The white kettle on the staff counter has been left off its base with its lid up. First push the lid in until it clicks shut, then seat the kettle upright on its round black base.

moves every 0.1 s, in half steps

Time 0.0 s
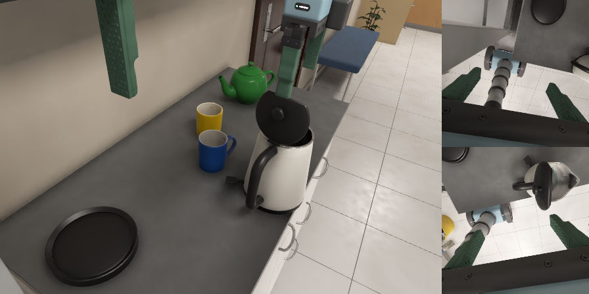C538 R534552359500600500550500586110e605519363 L477530292501600500551500586110e456476219

R500500500500500500460
R498508502500514500460
R493520507500538500460
R491528509500552500465
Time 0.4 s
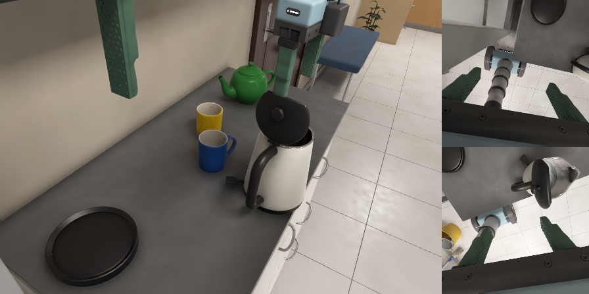C538 R533554360501600500565500576073e605520363 L477530292501600500551500586110e456476219

R490530511500556500500
R492530511500556500500
R491530509500558500500
R491530509500556500500
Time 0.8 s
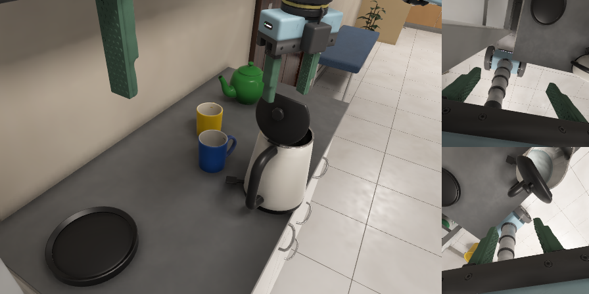C538 R531561362501600500590499543060e604520363 L477530292501600500551500586110e456476219

R490530511500556502500
R492530511500556502500e497510504
R492530511500556500500e495508505
R491530509500556500500
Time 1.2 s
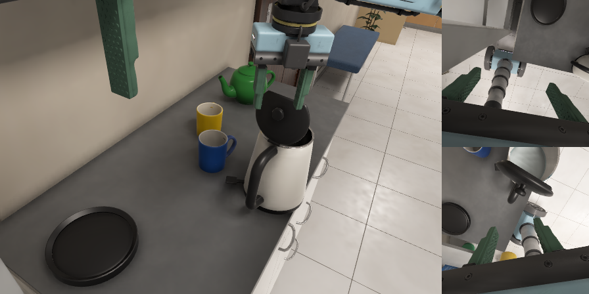C538 R530567365500600500600500502060e603522364 L477530292500600500551500586110e456476219

R491528509500556500500
R491528511500556500500
R490530511502556500500
R491530509502558500500
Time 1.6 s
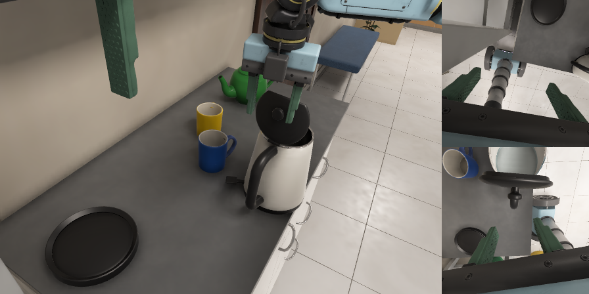C538 R527574367500600500592500461060e602522364 L477530292500600500551500586110e456476219

R491530509500558502500
R493522507500542502500
R497510504
R500500502500504500500
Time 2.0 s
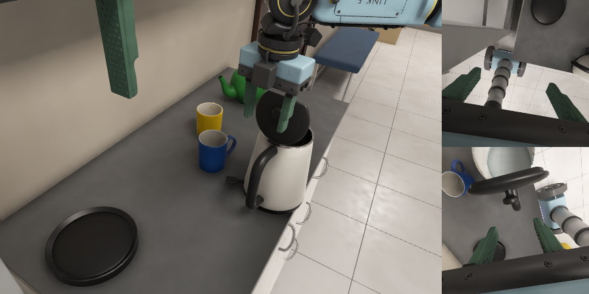C538 R526577368500600500580500440060e601522365 L477530292501600500551500586110e456476219

hold
R500500500
R514498516
R537494541
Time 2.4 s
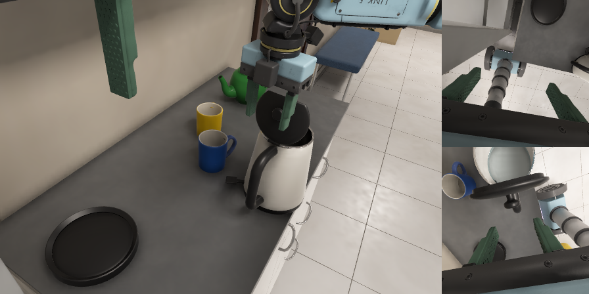C538 R528577370500600500580500440060e602522364 L476530292501600500551500586110e456476219

R549492557
R549496559
R545508558
R544522560
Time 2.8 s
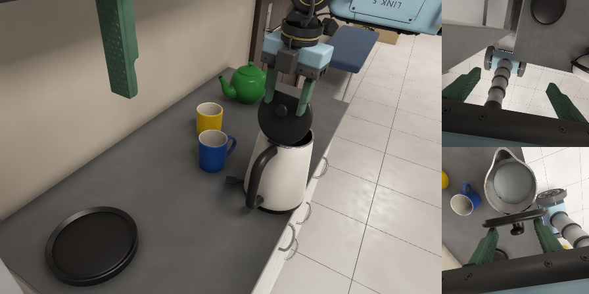C538 R537577381500600500580500440060e609528361 L477530292501600500551500586110e456476219

R543540558
R540554552
R531562540
R521560527
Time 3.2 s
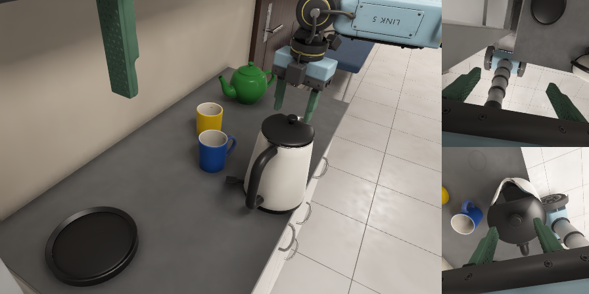C538 R546589393500600499580500440060e612531359 L477530292501600500551500586110e456476219

R512550516
R505536507
R500526500502500500500
R500524500
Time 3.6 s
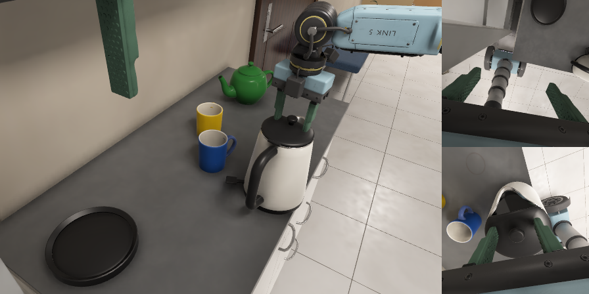C538 R547595394500600500580500440060e612531359 L477530291500600500551500586110e456476219

R500526498
hold
hold
R495492493
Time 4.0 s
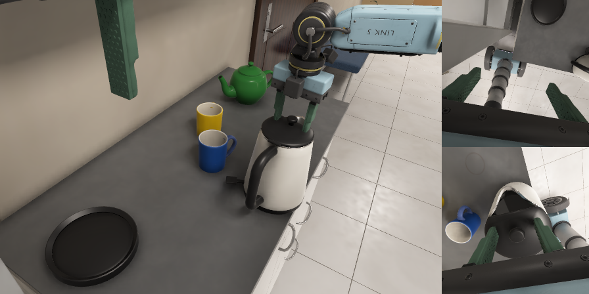C538 R547595394501600499580499440059e611530360 L477530291500600500551500586110e456476219

R488466484502500500500
R468466464515500494500
R454486437526500483500
R443506424531500478500
